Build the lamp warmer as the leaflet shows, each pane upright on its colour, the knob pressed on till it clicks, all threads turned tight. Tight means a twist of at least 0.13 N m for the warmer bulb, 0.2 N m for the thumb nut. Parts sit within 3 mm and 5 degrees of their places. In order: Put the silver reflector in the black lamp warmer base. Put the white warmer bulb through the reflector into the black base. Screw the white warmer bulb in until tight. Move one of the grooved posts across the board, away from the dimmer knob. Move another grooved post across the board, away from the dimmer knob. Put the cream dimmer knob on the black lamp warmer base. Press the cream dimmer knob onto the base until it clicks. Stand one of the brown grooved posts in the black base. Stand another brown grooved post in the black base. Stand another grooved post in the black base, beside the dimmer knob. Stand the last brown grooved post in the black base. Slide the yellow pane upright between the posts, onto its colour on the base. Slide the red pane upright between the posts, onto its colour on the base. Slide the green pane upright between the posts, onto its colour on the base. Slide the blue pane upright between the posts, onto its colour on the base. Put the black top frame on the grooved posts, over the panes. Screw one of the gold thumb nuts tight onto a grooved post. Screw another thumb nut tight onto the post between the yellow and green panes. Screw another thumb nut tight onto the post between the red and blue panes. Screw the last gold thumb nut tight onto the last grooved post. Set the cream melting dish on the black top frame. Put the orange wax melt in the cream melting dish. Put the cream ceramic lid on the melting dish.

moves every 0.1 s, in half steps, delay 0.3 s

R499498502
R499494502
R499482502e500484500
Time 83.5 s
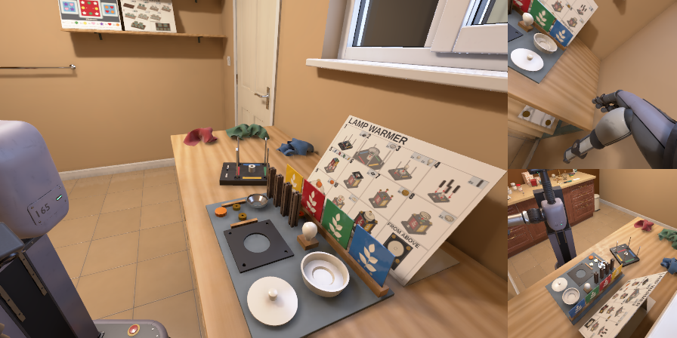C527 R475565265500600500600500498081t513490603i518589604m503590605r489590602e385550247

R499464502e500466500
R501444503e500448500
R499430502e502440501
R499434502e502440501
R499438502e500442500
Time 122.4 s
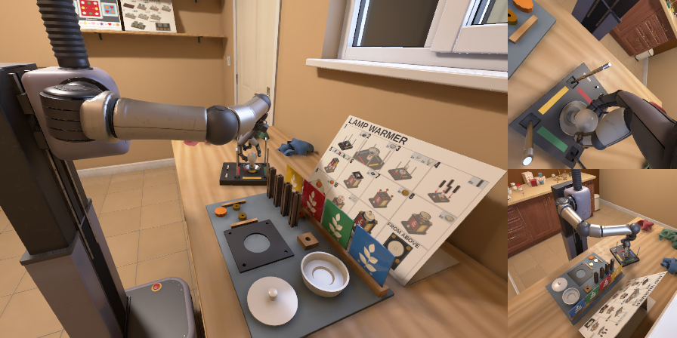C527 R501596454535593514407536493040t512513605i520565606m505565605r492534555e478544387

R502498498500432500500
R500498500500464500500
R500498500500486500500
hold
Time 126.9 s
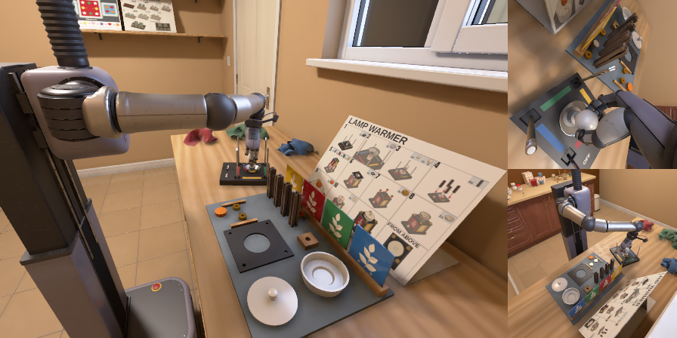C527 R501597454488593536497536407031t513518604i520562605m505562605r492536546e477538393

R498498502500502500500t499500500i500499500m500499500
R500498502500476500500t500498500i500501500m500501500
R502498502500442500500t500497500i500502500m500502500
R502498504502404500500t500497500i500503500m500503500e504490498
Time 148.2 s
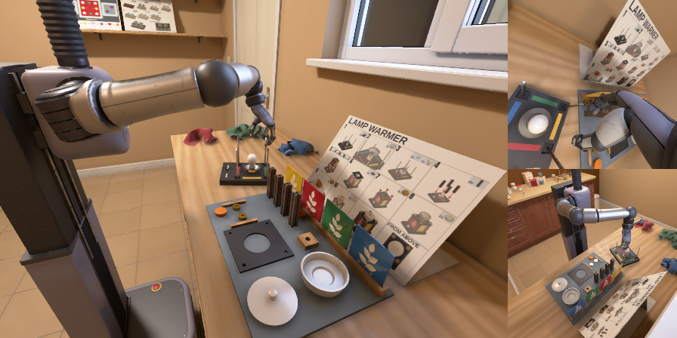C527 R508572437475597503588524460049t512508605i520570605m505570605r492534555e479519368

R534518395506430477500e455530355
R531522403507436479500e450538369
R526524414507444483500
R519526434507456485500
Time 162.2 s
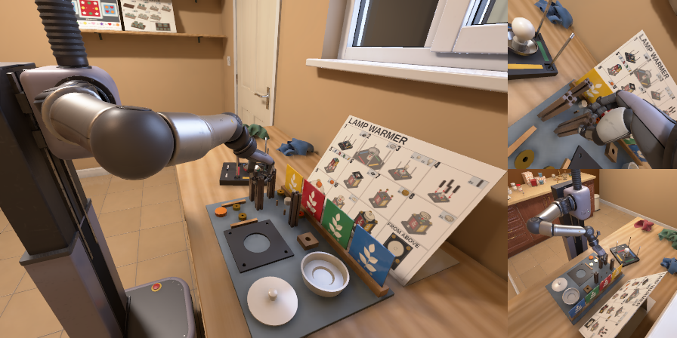C527 R506590400500600500594500535015t513525604i520552605m505552605r492536547e460530321

Rt500512497i499494498m500495498
R500496500t500505499i500497499m500498499
Rt500499500i500501500m500501500
R500492500t501498500i500502500m500502500
R498480502t500497500i500503500m500503500
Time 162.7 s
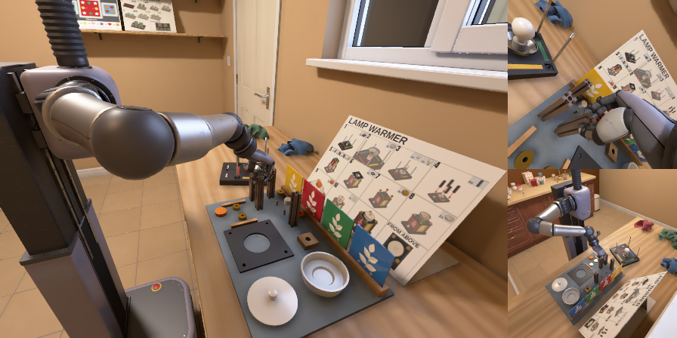C527 R506590400500600500594500535016t512524604i520552605m505553605r492536547e460530321

R498464502t500497500i500504500m500504500
R502450504498488498500t500496500i500505500m500505500r500499503
R510446505496474496500t500498500i500504500r500498505
R521458509494452494500r500498506
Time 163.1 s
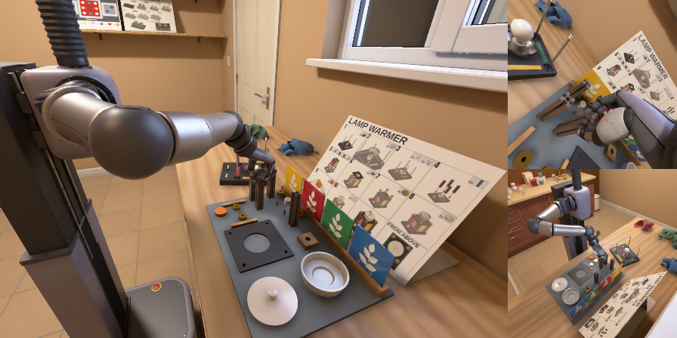C527 R506588400500600500594500535022t513521604i520556605m505556605r492536547e460529321

R529476512493436492500m500501500r500499505
R535492513493424492500
R537502513495420490500r500500502
R537508511495418488500
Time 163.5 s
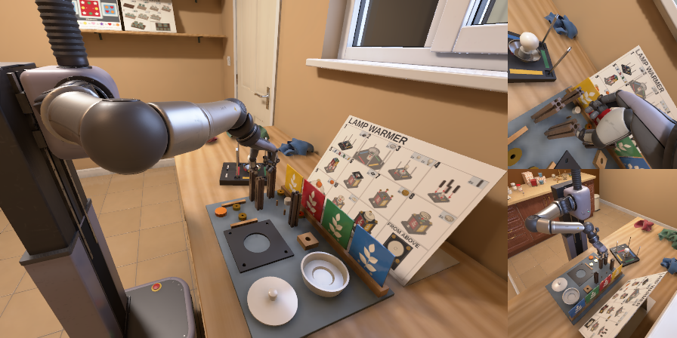C527 R508581400502600497584499554028t512519604i520560605m505560605r492534553e459527320

R537510511497418486500
R537512509499418486500e519514519
R537514511499418486500e526520526
R537516511501418486500
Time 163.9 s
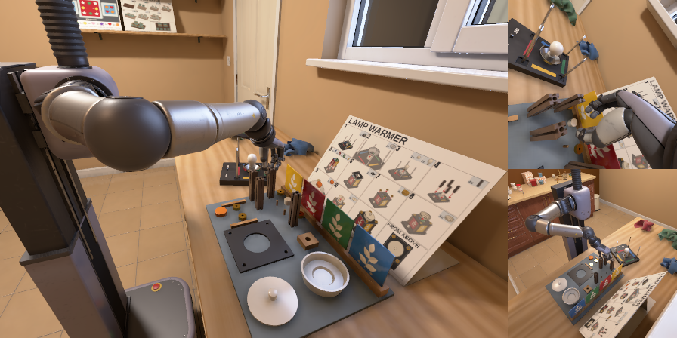C527 R515582402509600497553498585028t512519604i520560605m505560605r492534555e460527321

R537518511503418486500
R537518511503418488500
R537520511505420488500
R533522510505426490500
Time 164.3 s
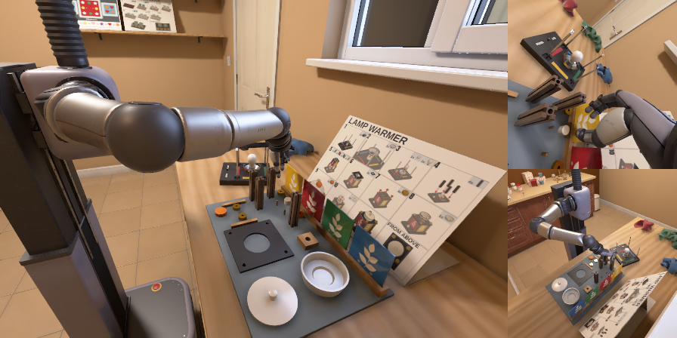C527 R521585404516599502511496599028t512519604i520560605m505560605r492534555e465530326

R529522508507434491500
R523522506505448492500
R514522505504462494500
R506516504502476496500
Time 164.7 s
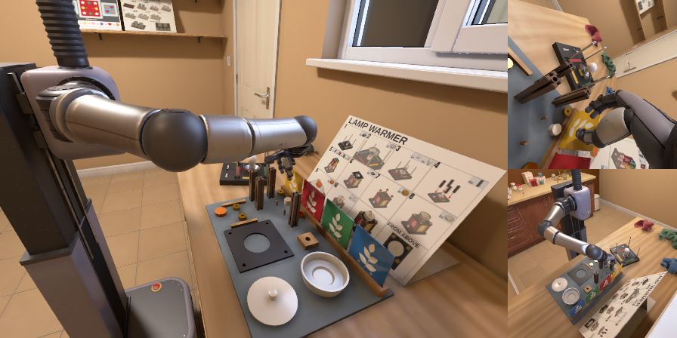C527 R527588405518598512469494595028t512519604i520560605m505560605r492534555e471534335

R502508502
hold
hold
hold
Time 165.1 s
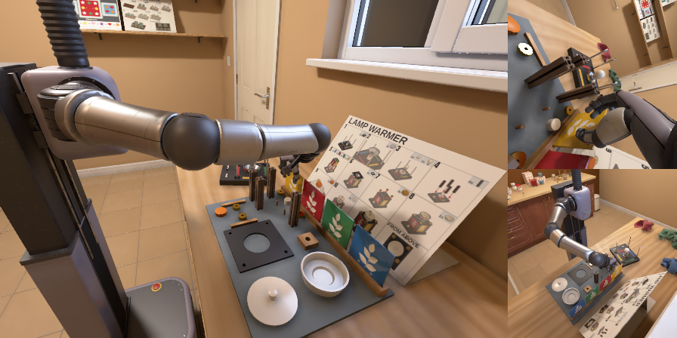C527 R529591406518597517453493588028t512519604i520560605m505560605r492534555e474537340

Re498508498
Re498518498
Re496528496
Re496536498
R498498502e494538498
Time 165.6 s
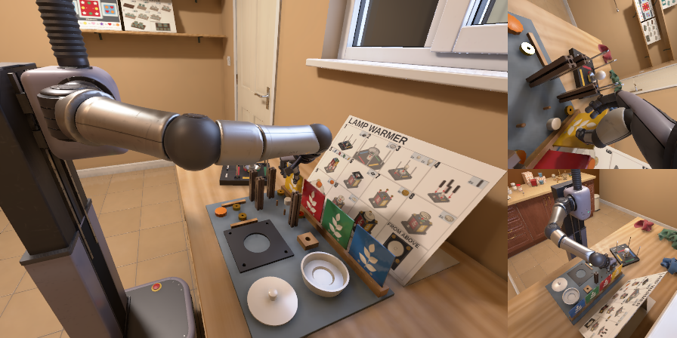C527 R529591406518597517452493588028t512519604i520560605m505560605r492534555e474538340

Re492544501
Re494544504
Re492542505
hold
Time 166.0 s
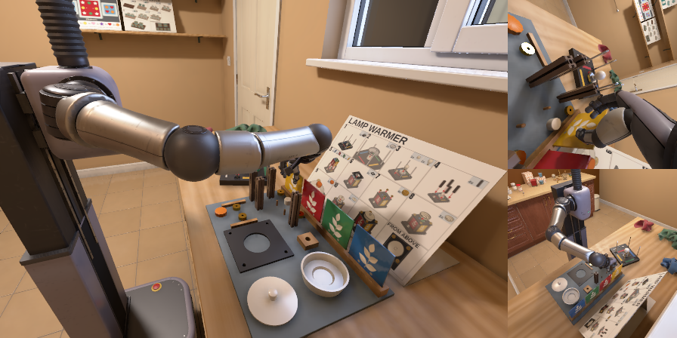C527 R529591406518597517452493588028t512519604i520560605m505560605r492534555e473544340

hold
R498498500
hold
hold
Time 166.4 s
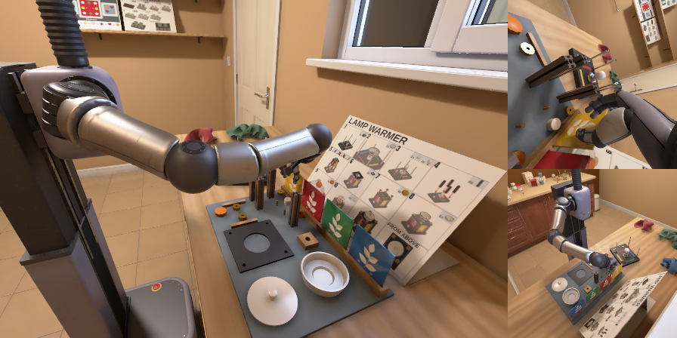C527 R529591406518597517453493588028t512519604i520560605m505560605r492534555e472549341

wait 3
R498516502t500498500i500502500m500502500
R496534502
R496562504
R496578504e493536511
R496584504
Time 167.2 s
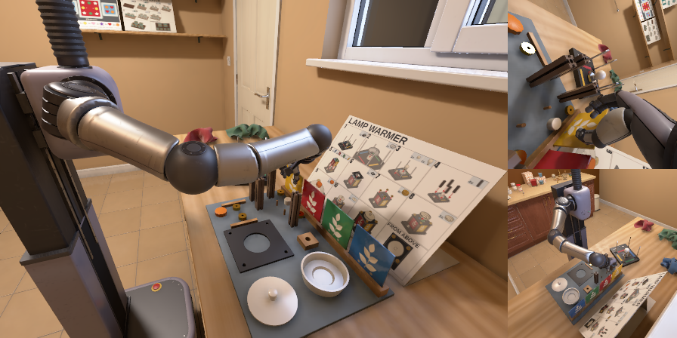C527 R529593406518597517452493588031t512518604i520561605m505561605r492534555e472550341

R496578502
R498564500
R498548500
R498528500
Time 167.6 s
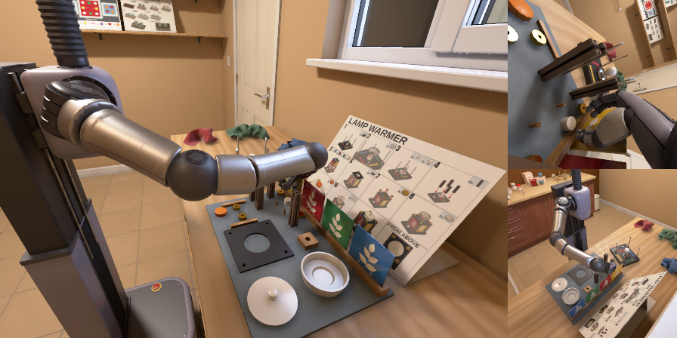C527 R529606406518597517453493588032t512517604i520562605m505562605r492534555e472555343

hold
hold
hold
hold
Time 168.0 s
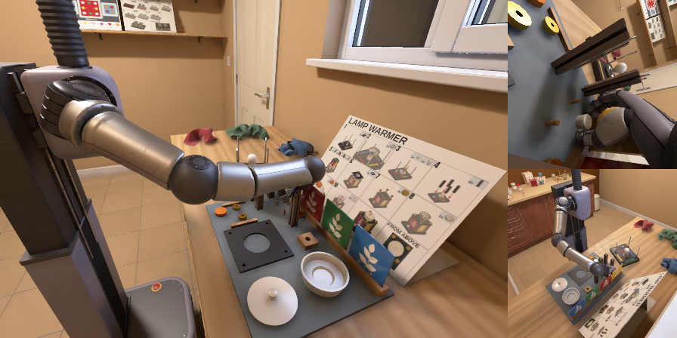C527 R529612406518597517453493588032t512517604i520562605m505562605r492534555e472557345

Rt500505500i500495500m500495500
hold
Rt500505500i500495500m500495500
Rt500504500i499495500m500495500
Rt500504500i500495500m500495500
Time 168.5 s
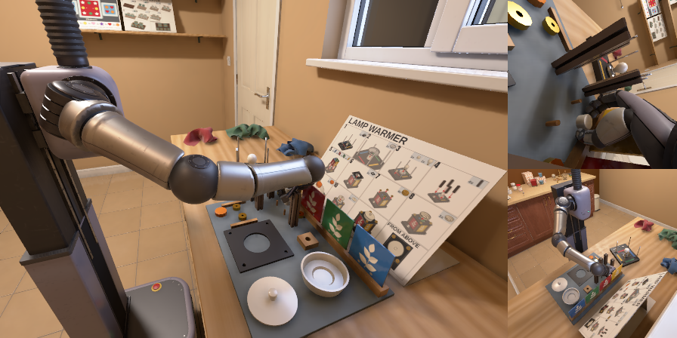C527 R529612406518597516453494588025t512520604i520558605m505558605r492534555e472557345

Rt500499500i500495500m500495500
Rt500504499i500499499m500499499
Rt501510497i499497498m500498498r500500498
Rt502516495i499496498m500496497
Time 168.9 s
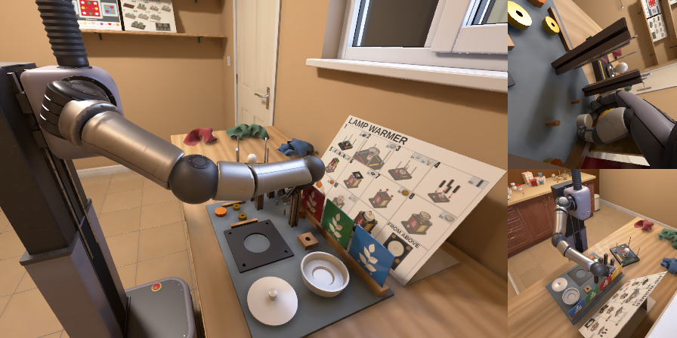C527 R529612406518597517453494588019t512522605i520554606m505554606r492534555e472557345

Ri499494499m500495498r500500497
R498492502m500494498
R498474502t501511497i499492498r500500498
R498446502r500500498
